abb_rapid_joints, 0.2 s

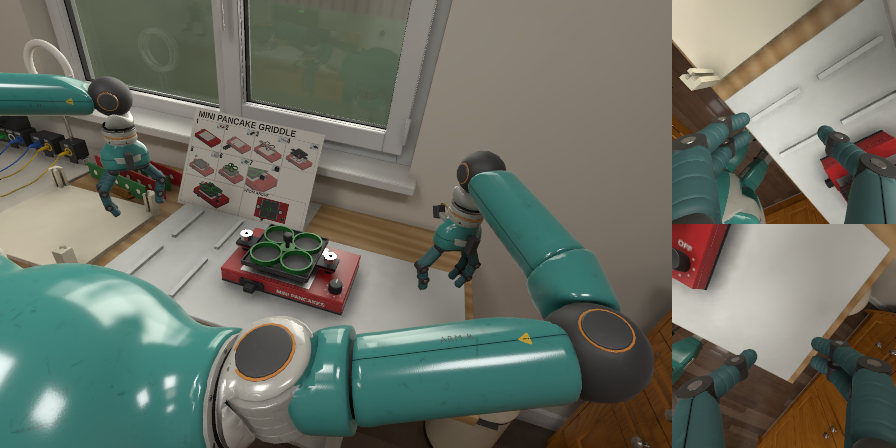R joints 122 107 -83 105 108 -97 82, 438 -432 174, 1 0 -100, 56 -83 0, 59, tips 0 -39 146, 12 38 146, -12 37 147. L joints 139 88 -95 117 -66 89 18, 434 254 174, 0 -1 -100, 80 -60 0, 74, tips 0 46 146, 12 -45 147, -12 -45 147. Torso joints 385. Base. Camera -126 -317 636, 81 16 -56, 26 -96 11
T_ROB_R: MoveAbsJ [121.9,106.6,-82.6,104.7,108.0,-96.8,81.7], vmax, fine, tool0;
T_ROB_R: g_MoveTo 59.3;
T_ROB_R: Set_thumb [0.0,-38.8,145.7];
T_ROB_R: Set_index [11.5,37.8,146.5];
T_ROB_R: Set_middle [-11.5,37.4,146.9];
T_ROB_L: MoveAbsJ [138.9,88.3,-94.7,117.0,-65.5,89.1,18.5], vmax, fine, tool0;
T_ROB_L: g_MoveTo 74.5;
T_ROB_L: Set_thumb [0.0,46.3,145.6];
T_ROB_L: Set_index [11.5,-45.3,146.7];
T_ROB_L: Set_middle [-11.5,-45.2,146.9];
Set_torso [385.1];
Set_base [0.0,0.0,0.0];

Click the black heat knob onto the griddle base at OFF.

T_ROB_R: g_MoveTo 60.0;
T_ROB_R: Set_thumb [0.0,-39.2,145.8];
T_ROB_R: Set_index [11.5,38.4,147.2];
T_ROB_R: Set_middle [-11.5,36.9,146.8];
T_ROB_L: MoveAbsJ [138.3,90.2,-94.6,116.6,-66.1,90.1,16.5], vmax, fine, tool0;
T_ROB_L: Set_thumb [0.0,46.1,145.5];
T_ROB_L: Set_index [11.5,-45.9,146.6];
T_ROB_L: Set_middle [-11.5,-45.6,146.9];
Set_base [0.0,-0.1,0.0];
